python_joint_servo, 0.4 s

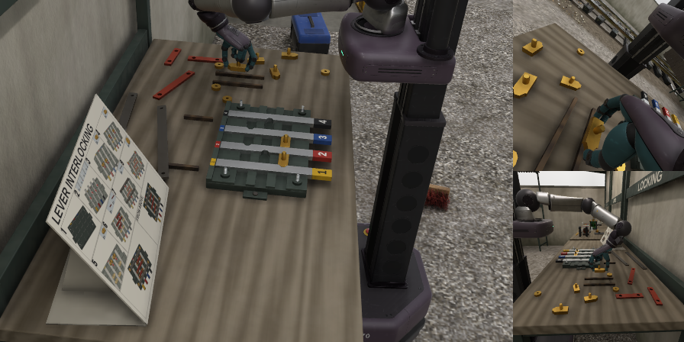R joints -17 92 -73 80 61 95 130, 450 -207 71, 1 0 -100, -98 18 -1, 52, tips 15 12 124, 24 78 125, 7 79 125, -10 41 58, -21 40 53. Torso joints 842. Base. Camera 414 1509 951, -2 -80 -60, -100 -1 5
arm.servo_j([-0.300, 1.610, -1.269, 1.400, 1.065, 1.652, 2.277])
arm.gripper.move(0.052)
arm.move_thumb(0.015, 0.012, 0.124)
arm.move_index(0.024, 0.078, 0.125)
arm.move_middle(0.007, 0.079, 0.125)
arm.move_ring(-0.010, 0.041, 0.058)
arm.move_little(-0.021, 0.040, 0.053)
torso.move(0.842)
base.move(0.000, 0.000, 0.000)

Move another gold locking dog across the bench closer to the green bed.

arm.servo_j([-0.504, 1.647, -1.192, 1.583, 1.160, 1.590, 2.305])
arm.gripper.move(0.037)
arm.move_thumb(0.016, 0.037, 0.120)
arm.move_index(0.023, 0.066, 0.123)
arm.move_middle(0.006, 0.067, 0.122)
arm.move_ring(-0.011, 0.042, 0.056)
arm.move_little(-0.021, 0.041, 0.052)
torso.move(0.848)
base.move(0.001, -0.001, 0.003)
